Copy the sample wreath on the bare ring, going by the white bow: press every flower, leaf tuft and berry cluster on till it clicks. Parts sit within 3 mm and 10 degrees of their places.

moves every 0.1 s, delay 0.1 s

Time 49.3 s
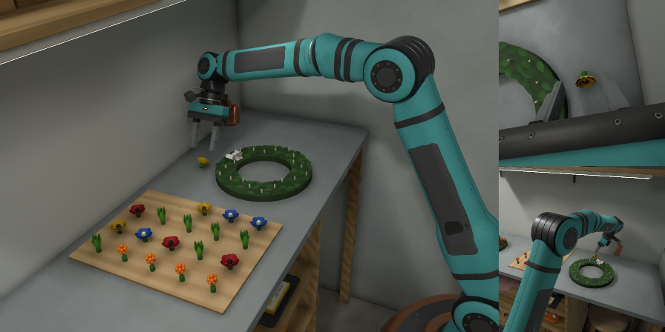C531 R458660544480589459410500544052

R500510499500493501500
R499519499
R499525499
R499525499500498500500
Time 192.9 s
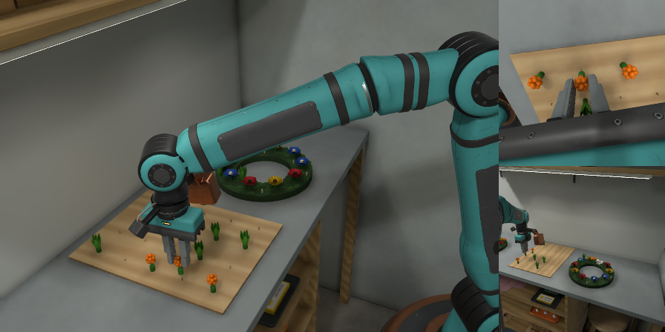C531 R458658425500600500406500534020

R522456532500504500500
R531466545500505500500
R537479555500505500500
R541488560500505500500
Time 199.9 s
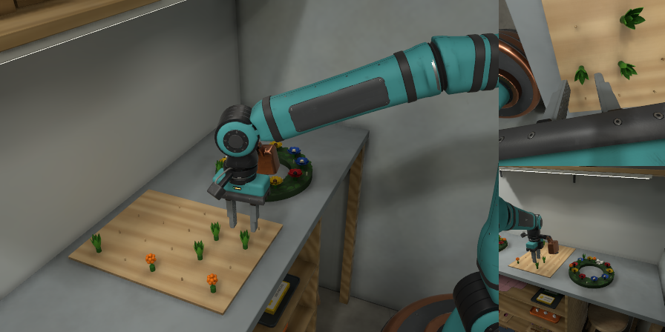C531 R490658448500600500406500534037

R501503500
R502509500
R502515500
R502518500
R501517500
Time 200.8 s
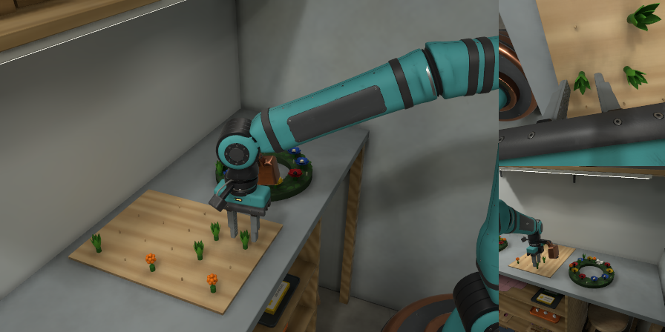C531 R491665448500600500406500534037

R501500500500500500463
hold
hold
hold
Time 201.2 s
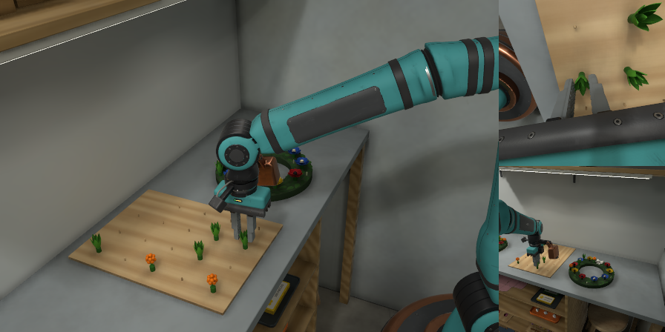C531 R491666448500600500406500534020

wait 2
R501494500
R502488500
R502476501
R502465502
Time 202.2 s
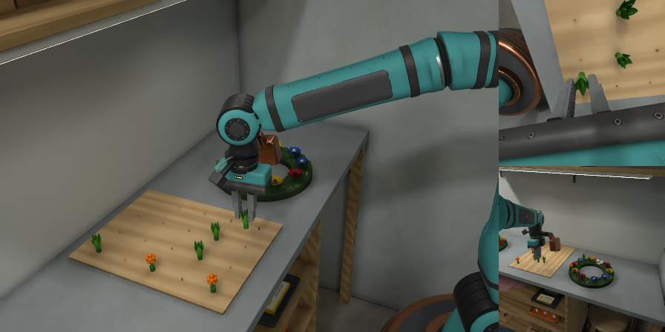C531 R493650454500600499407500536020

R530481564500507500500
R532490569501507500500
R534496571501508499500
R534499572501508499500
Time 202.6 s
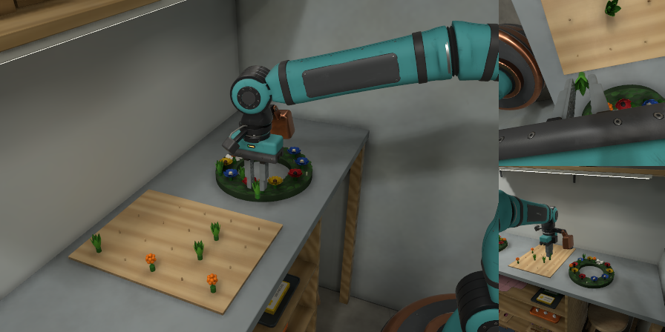C531 R499645471499600499409500542020

R534502573501508499500
R534505572501507500500
R533508569501507500500
R530511563501506500500
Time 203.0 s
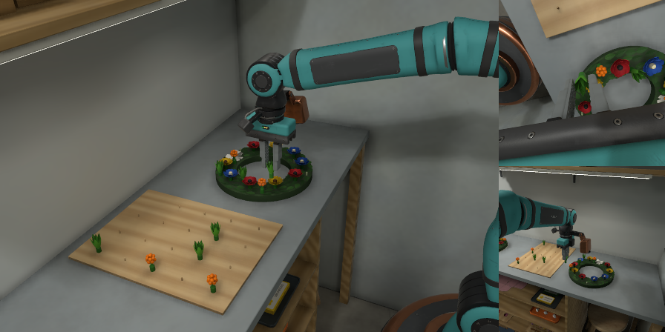C531 R509646496500600499413500550020

R525511551501505499500
R518509538501504499500
R511505523
hold
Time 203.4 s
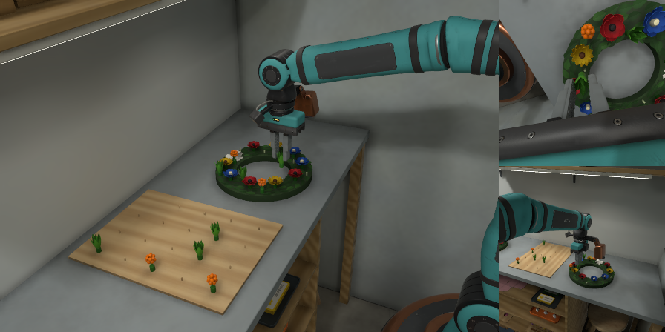C531 R514649510500600499416501554020

hold
hold
hold
R501506499
R501512499
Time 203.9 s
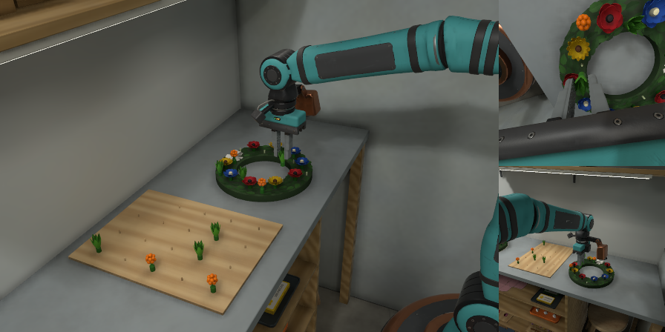C531 R515650512500600500416501554020

R500520499
R500524499
R500522499
R501518499
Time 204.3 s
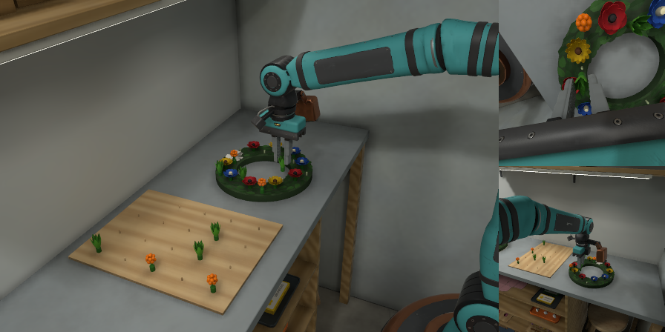C531 R515656512501600500416501554020

R501515499
R501516499
R501516500
R501515500
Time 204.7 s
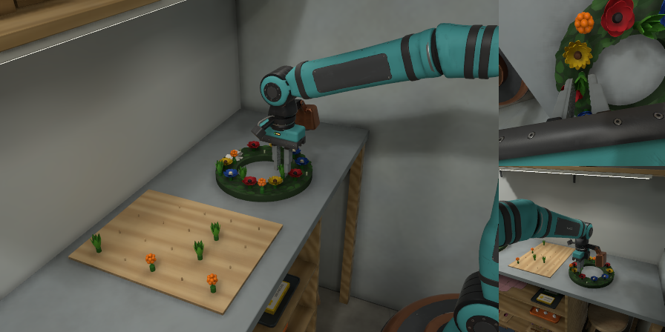C531 R515661511500600500416501554020

R501510500
hold
R501504500500500500500
R501500500
hold
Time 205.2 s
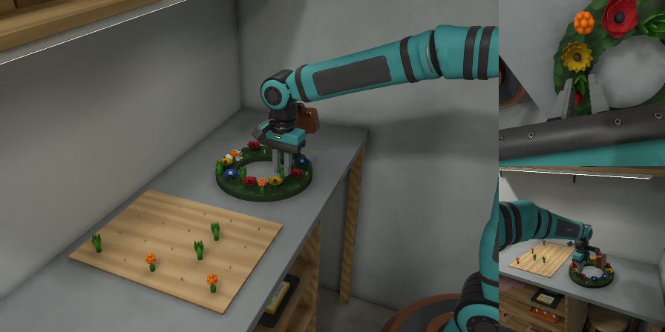C531 R515662511500600500416500554020

R501499499
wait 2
R501499499500500500512
hold
R501499500
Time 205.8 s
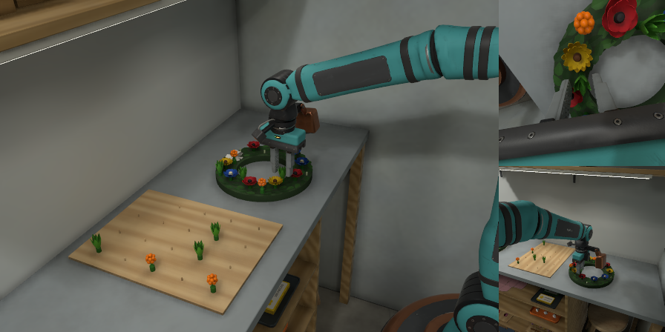C531 R515662511500600500416500554032

hold
R501498500
R501491500
R499484497
R494475487
R487471473500499500500
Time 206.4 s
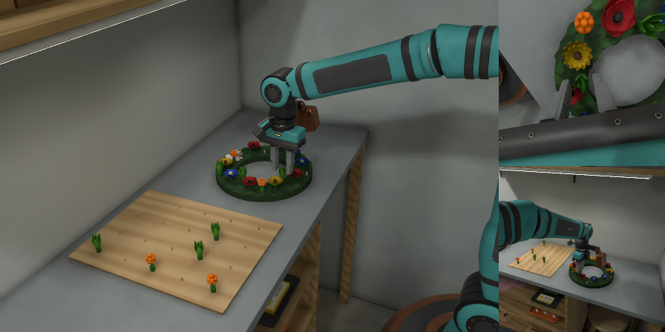C531 R515659511500600500416500554032

R480475456500498500500
R474483444500496500500
R470491435500495500500
R468495432500495500506
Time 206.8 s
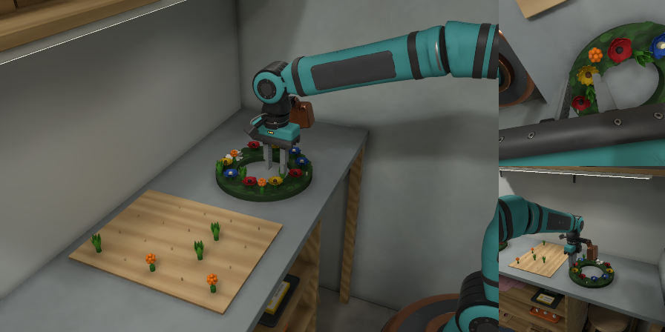C531 R508653496500600500414500552032

R467497430500495500500
R467498430499495501500
R467499429499495501500
R467499429499495501500
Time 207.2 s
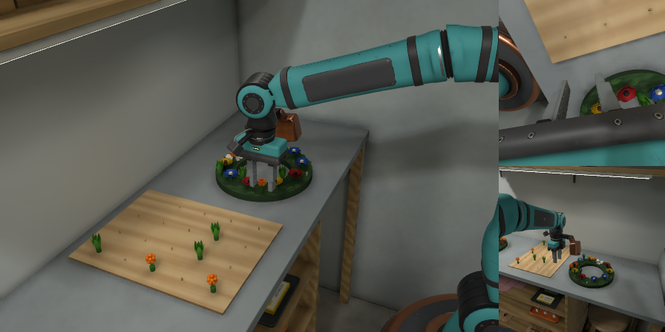C531 R499652474500600501412500547038

R467499429499495501500
R467499430499495500500
R467500430499495500500
R467501430499494500500
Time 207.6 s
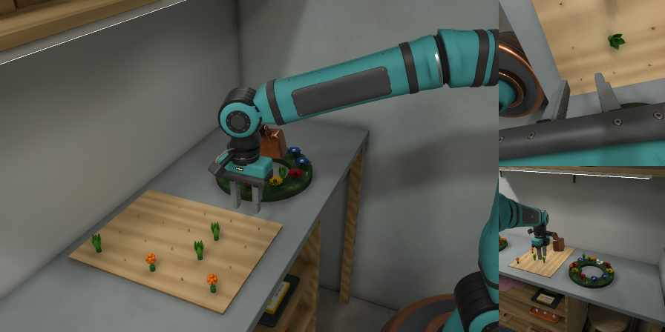C531 R490652452500600501409500542038

R467503430499494501500
R468507430499494501500
R469510433499495501500
R472514439499496500500
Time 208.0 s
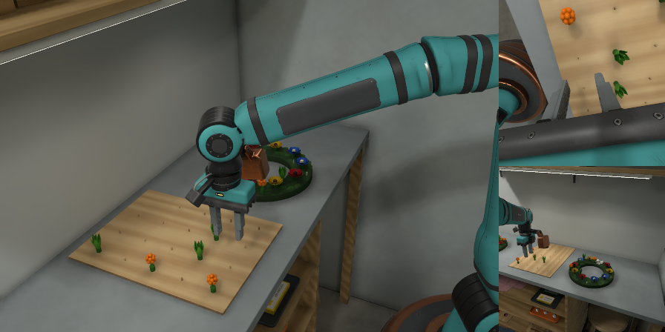C531 R482653433500600501407500537038

R477513451499497500500
R484511464499497500500
R491506478
R496503489
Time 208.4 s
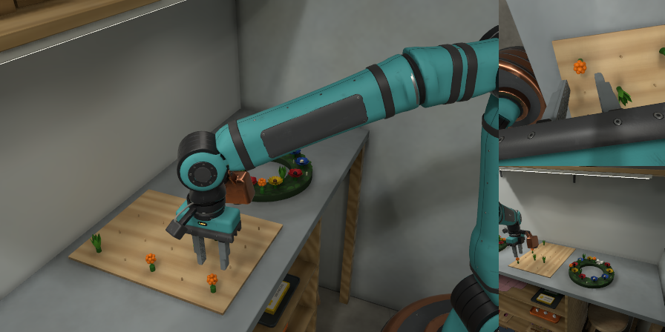C531 R475658417500600500406500534038

hold
hold
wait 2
R501503500
R502508500
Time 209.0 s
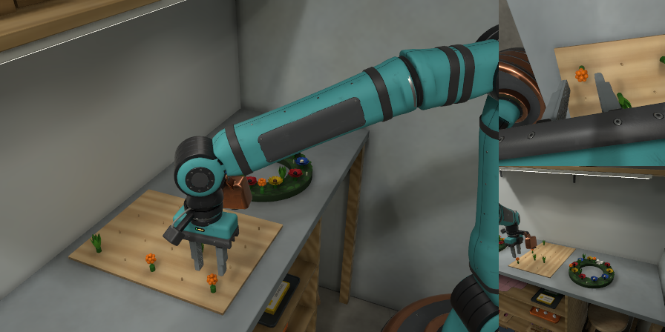C531 R475658416500600500406500533038

R502515500
R502518501
R501516501
R501512500
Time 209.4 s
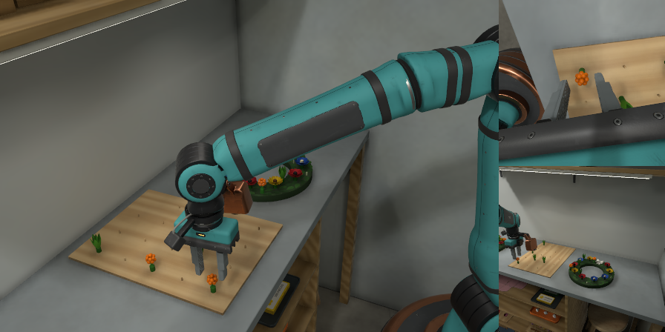C531 R475663416500600500406500533038

R501506500
hold
hold
R501499500500500501462
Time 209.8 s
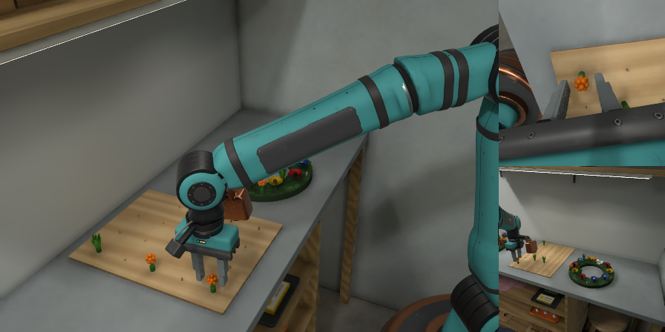C531 R475666416500600500406500533038

R501499500
hold
hold
hold
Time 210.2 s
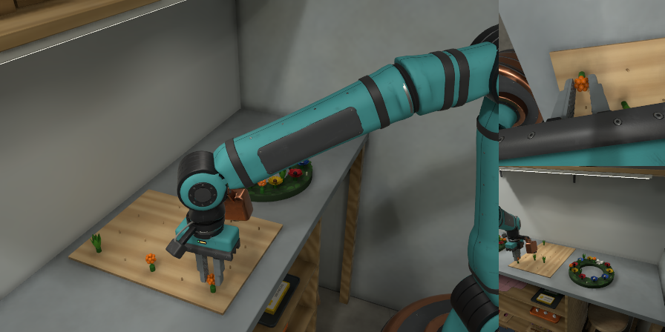C531 R475666416500600500406500533020

hold
R501493500
R502487500
R502475500
R503464502
R507455511500501500500
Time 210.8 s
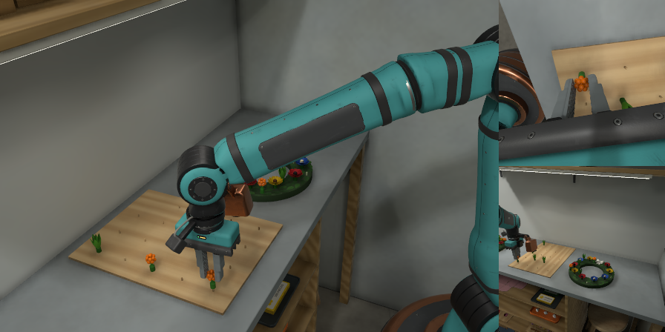C531 R475662416500600500406500533020

R515451522500502500500
R525458538500503500500
R534468551500504500500
R540482561500504499500
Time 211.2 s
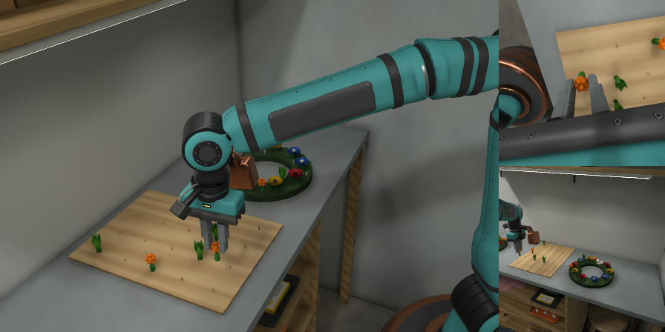C531 R479648423499600500406500535020

R542491565500505499500
R543496567501504499500
R544498567501505500500
R544499568501504500500
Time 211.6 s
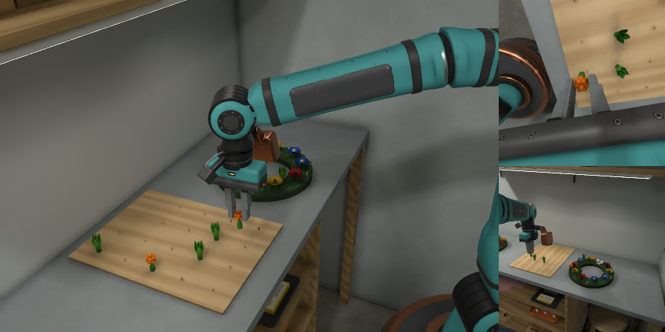C531 R490645444500600499408500540020

R544499568501504500500
R544499568501504500500
R544499568501505500500
R545499568501505500500
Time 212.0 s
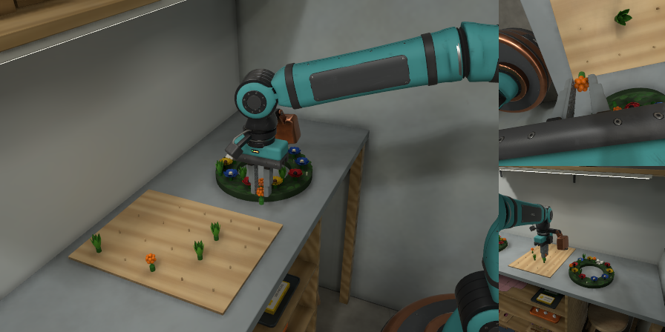C531 R502645465499600499410500544020

R545500568501505499500
R544500568501504499500
R544501568501504499500
R544502567501504499500
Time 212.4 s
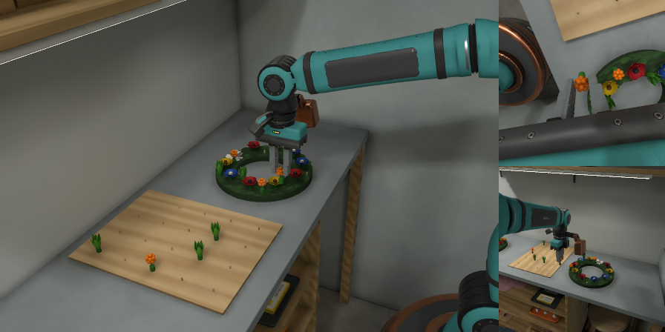C531 R515645489500600499413500548020

R544505567502504499500
R542508564502504500500
R539511560501504500500
R532510549
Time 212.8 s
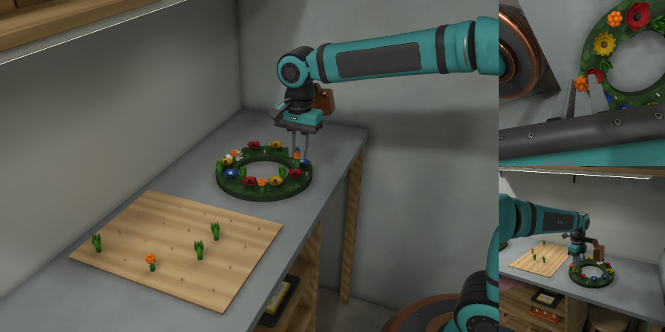C531 R526647507499600499414500552020

R524509537501503499500
R515505522
hold
hold
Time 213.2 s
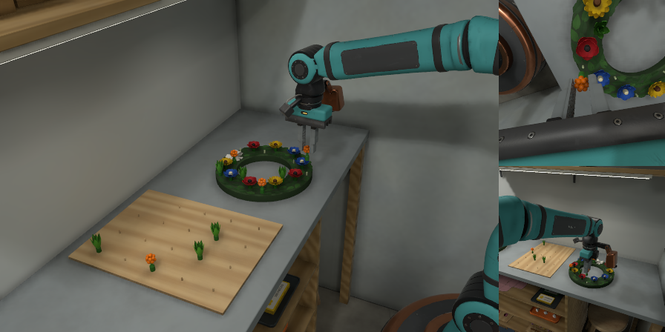C531 R532650519500600499416500554020

R501500501
hold
hold
R500505499
R500512499
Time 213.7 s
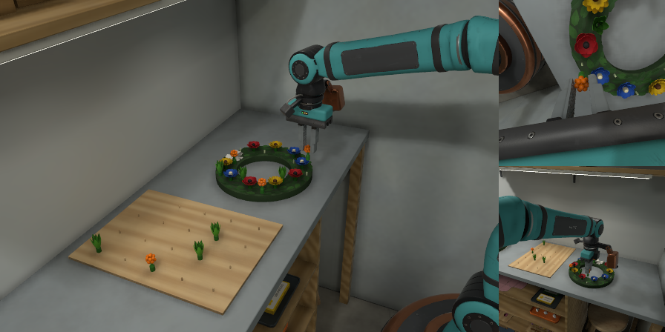C531 R533650519500600500416500554020

R499519499
R499524499
R500522499
R500518499
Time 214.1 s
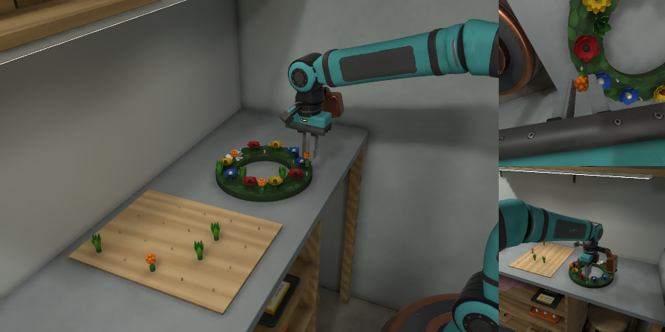C531 R532657519500600500416500554020

R501515499
R501515499
R501516500
R500515500
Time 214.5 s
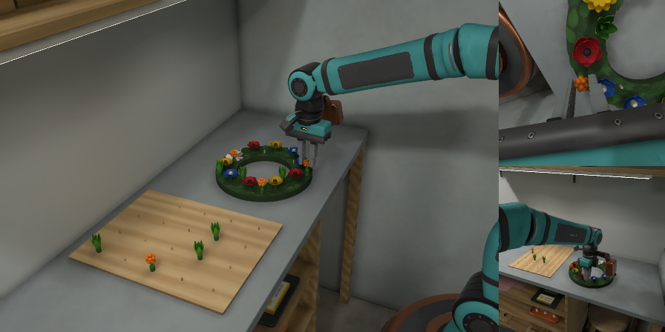C531 R532662519500600500416500554020

R500511500
R501508500
R501504500
R501500500500500500500
R501499499
hold
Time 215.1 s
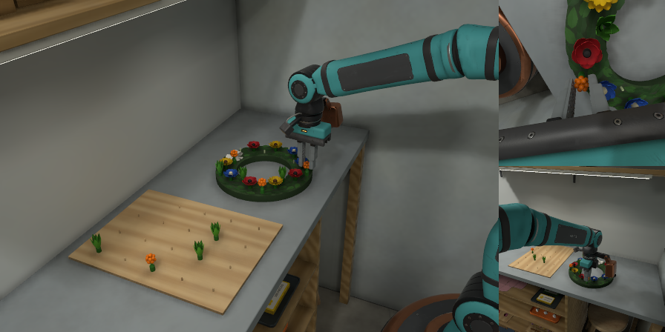C531 R532662519500600500416500554020

hold
hold
R501499500500500500512
hold
hold
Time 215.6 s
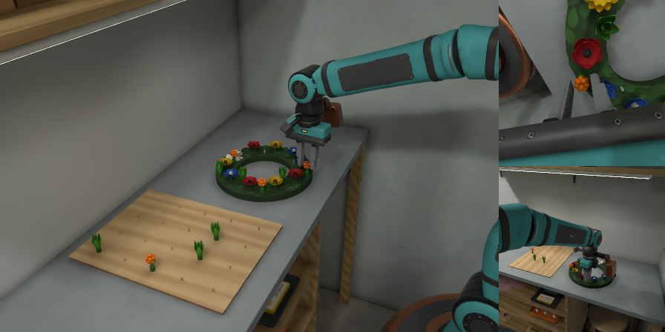C531 R532662519500600500416500554032

hold
R500495499
R500489499
R496481495
R488473487
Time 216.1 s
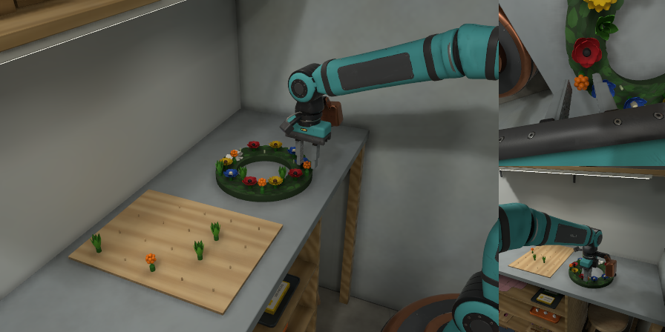C531 R532661519500600500416500554032

R476472476500499500500
R464478464500497500500
R455486456500495500500
R450493451500494500500
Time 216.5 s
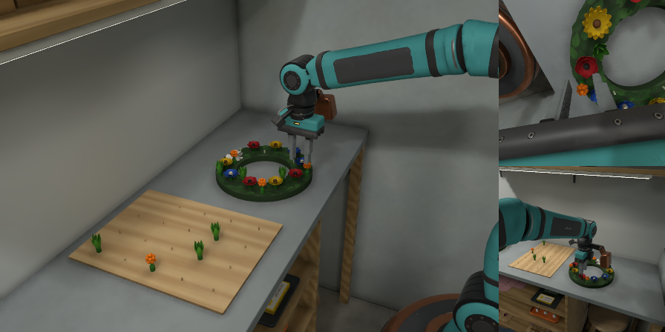C531 R523653510500600500415500552032

R448496449499494501505
R447498448499494501500
R447498448499494501500
R447499448500494500500
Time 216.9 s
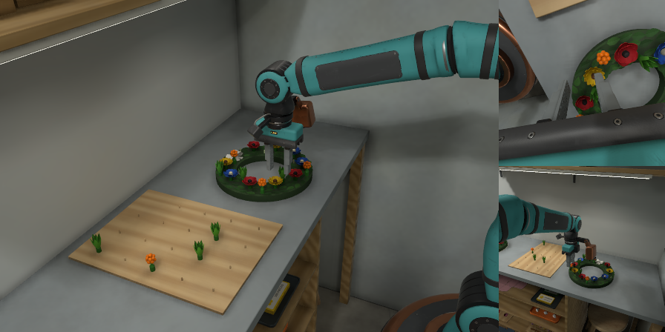C531 R510652496500600500412500547037

R447500448500494501500
R448501448499494501500
R448503448499494501500
R448505449499494501500
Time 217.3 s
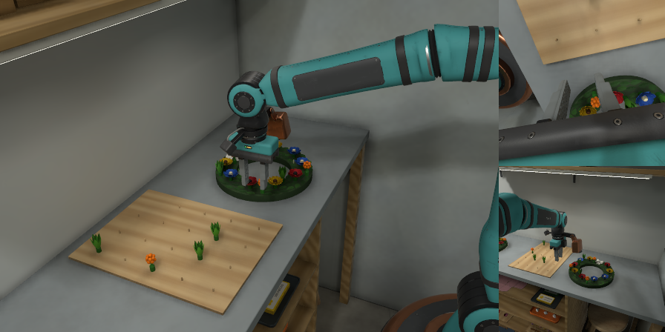C531 R495652479500600501409500542037

R449509451499494500500
R452512454499495501500
R460514461499496500500
R470512469500497501500
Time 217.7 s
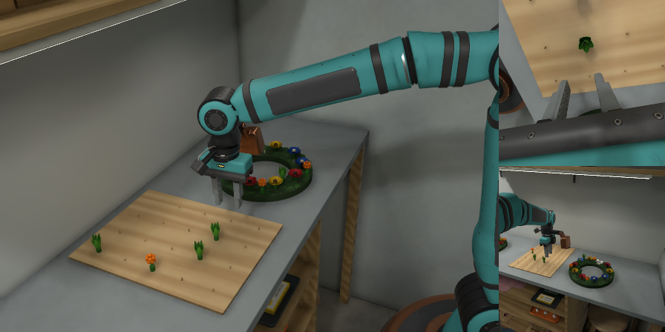C531 R480655464500600500407500536037

R481508480
R490504489
R496501495499499501500
hold
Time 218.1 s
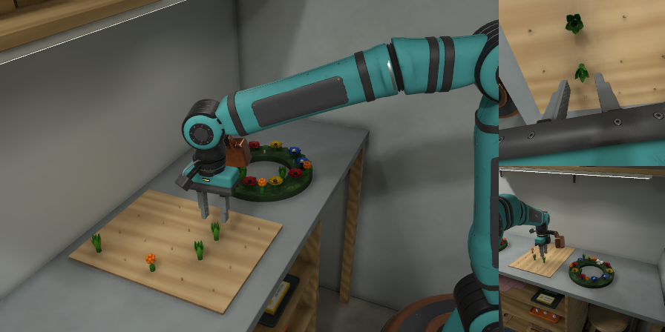C531 R474658457500600500406500534037

hold
hold
R501503500500500500500
R501509500
R501515500
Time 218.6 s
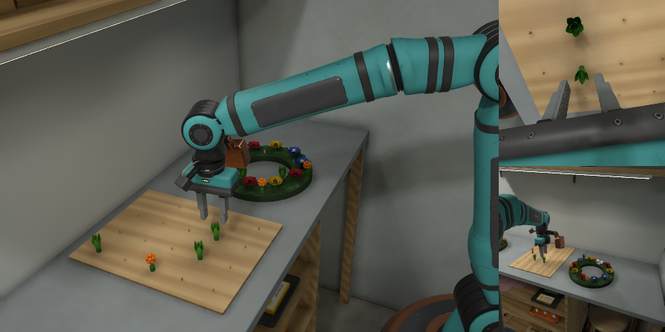C531 R474658457500600500406500534037

R501518500
R502516500
R502513500
hold
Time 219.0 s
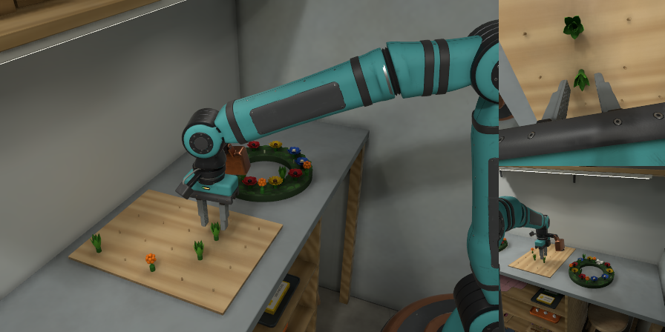C531 R474664457500600500406500534037

R501503500
hold
R501499500500500500463
hold
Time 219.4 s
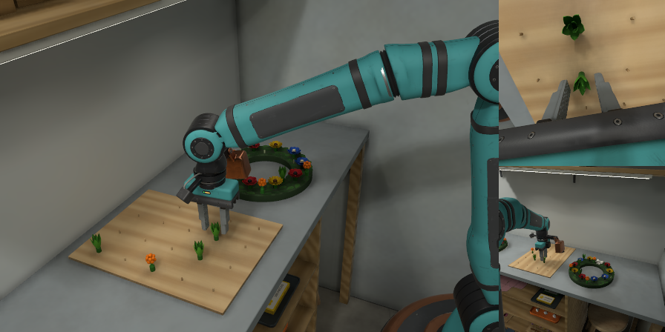C531 R474666457500600500406500534037

hold
hold
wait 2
R501494501
R501487501
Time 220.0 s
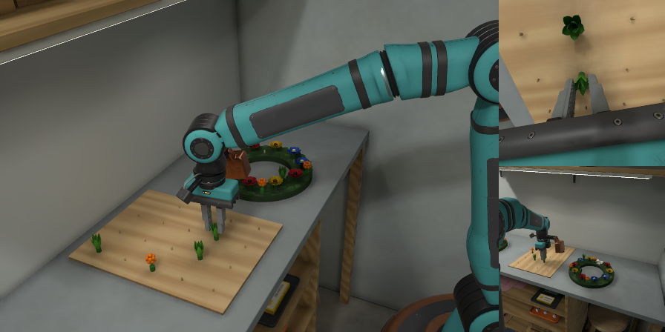C531 R474666457500600500406500534020

R501475500
R502464502
R508454510500501500500
R517451522500503500500
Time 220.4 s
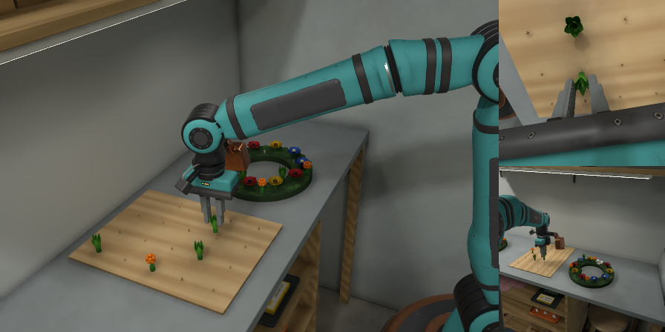C531 R474657457500600500406500534020

R528458537500504500500
R538470550500505500500
R544482559500505500500
R547490563500505500500
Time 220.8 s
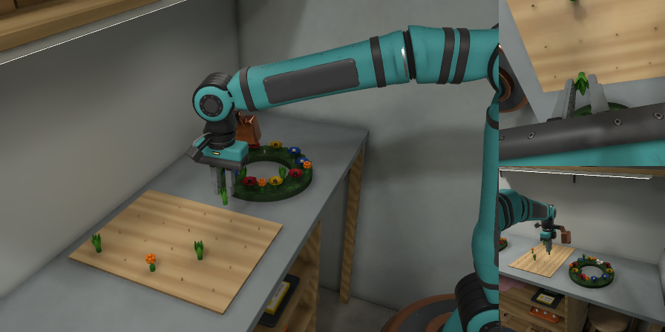C531 R481647468500600499407500537020

R548495564501505500500
R548498565501505500500
R548499565501505499500
R548499566501506499500
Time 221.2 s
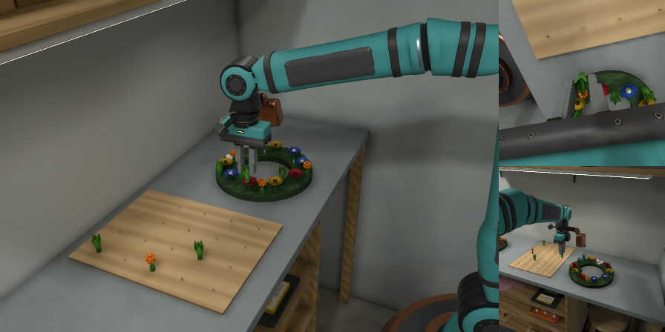C531 R495645491499600499410500543020

R549500566501506499500
R549501566501506499500
R549503565501505500500
R548505565501505500500
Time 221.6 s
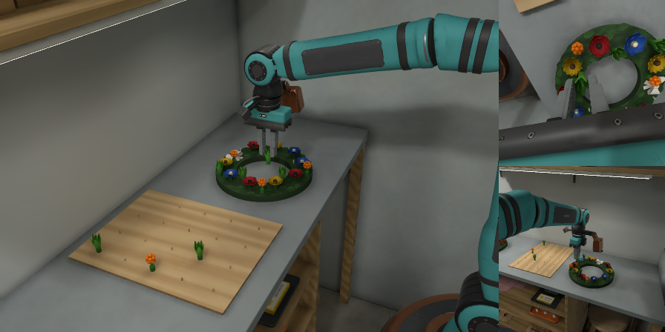C531 R507645509500600499412500548020

R546508562501505500500
R543510558501505499500
R535510547501504499500
R526509535
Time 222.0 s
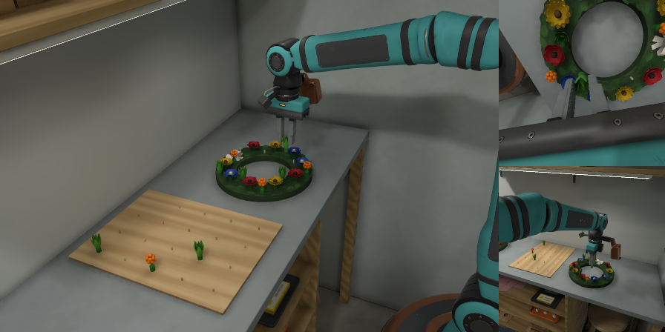C531 R520648529499600499415500552020

R516506521
hold
hold
hold
